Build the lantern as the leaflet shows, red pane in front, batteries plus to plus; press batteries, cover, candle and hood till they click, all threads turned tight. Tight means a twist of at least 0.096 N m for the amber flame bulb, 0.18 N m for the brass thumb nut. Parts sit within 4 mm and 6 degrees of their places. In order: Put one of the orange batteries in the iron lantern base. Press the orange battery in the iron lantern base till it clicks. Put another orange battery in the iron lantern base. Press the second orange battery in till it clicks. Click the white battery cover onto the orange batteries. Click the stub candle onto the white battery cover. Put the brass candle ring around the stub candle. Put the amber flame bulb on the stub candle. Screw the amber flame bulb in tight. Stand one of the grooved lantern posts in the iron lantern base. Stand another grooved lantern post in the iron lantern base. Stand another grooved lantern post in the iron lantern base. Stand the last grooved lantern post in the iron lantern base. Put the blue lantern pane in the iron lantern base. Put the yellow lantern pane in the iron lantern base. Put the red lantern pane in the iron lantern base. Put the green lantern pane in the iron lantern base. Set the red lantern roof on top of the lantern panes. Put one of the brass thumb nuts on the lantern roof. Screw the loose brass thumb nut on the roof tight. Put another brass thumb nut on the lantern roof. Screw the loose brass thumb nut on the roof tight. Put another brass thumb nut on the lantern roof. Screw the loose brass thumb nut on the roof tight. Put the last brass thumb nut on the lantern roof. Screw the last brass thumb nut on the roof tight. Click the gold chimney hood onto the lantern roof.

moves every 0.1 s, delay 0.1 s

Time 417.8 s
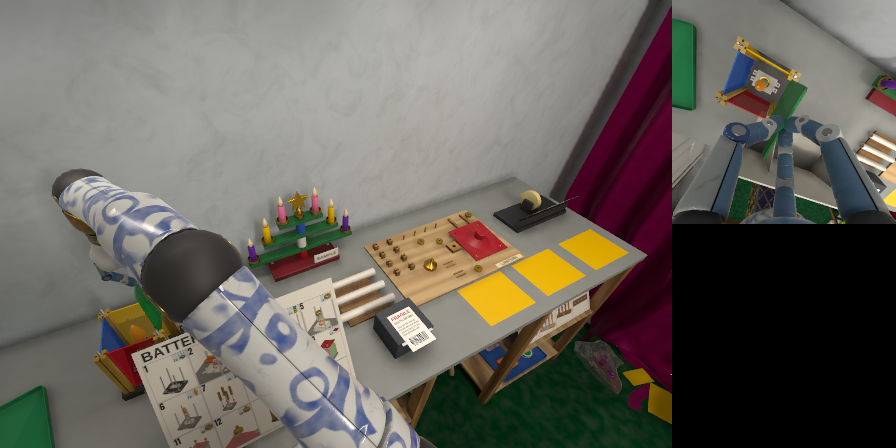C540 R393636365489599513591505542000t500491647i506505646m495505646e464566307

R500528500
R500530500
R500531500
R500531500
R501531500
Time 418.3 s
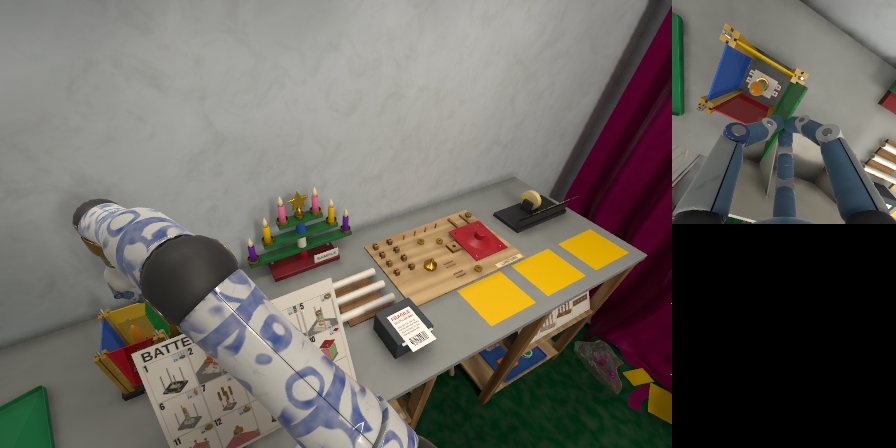C540 R393653365488599512590505543000t500491647i506505646m495505646e462570308

R500530500
R500528500
R500523500
R501517500
R500512500
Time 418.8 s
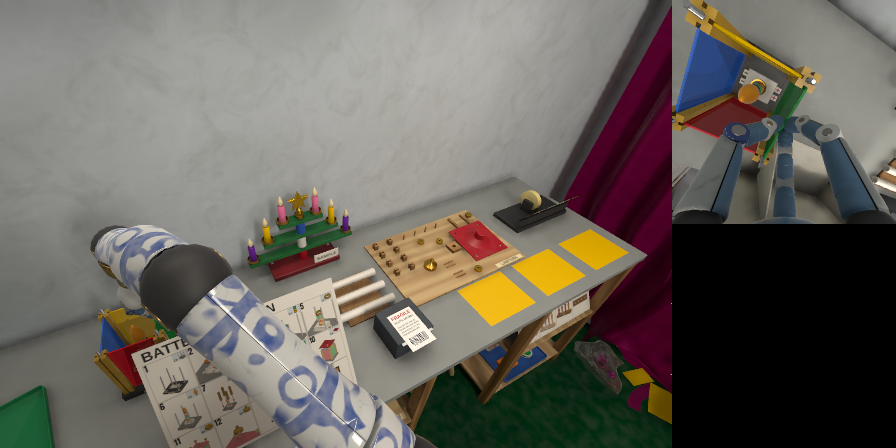C540 R393666365488599512590505543000t500491647i506505646m495505646e459574310

R500508500
R500505500
R500503500
hold
hold
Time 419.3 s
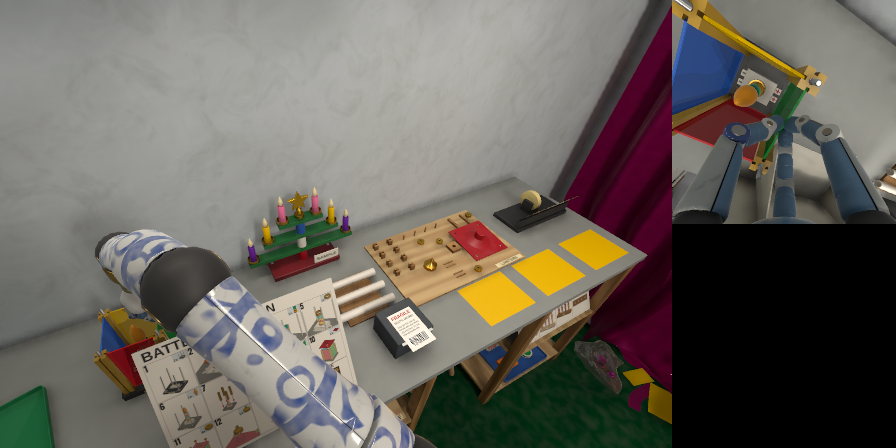C540 R393669365488598513590506543000t500491647i506505646m495505646e459575310

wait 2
Rt500507496i492495495m507495495
Rt500499500i499500500m501500500
Ri501500500m499500500
Rt500499500i502501500m499501500
Rt500499499i502501499m498501499
Rt500498499i502501499m498501499
Rt500495500i505502500m494502500
Rt500496500i506502501m494502501
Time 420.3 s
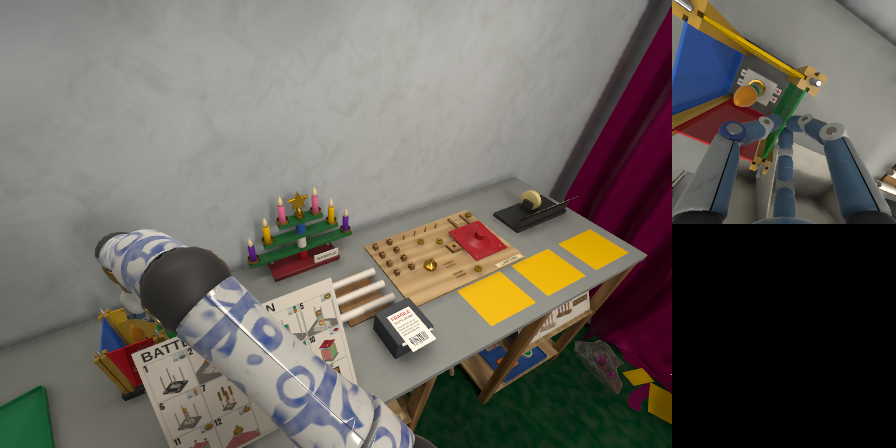C540 R393669365488598513590506543006t500488646i509507646m492507646e459575310

Ri504501501m495501501
hold
R501494500i501500500
R501481500
R511478505500498500500
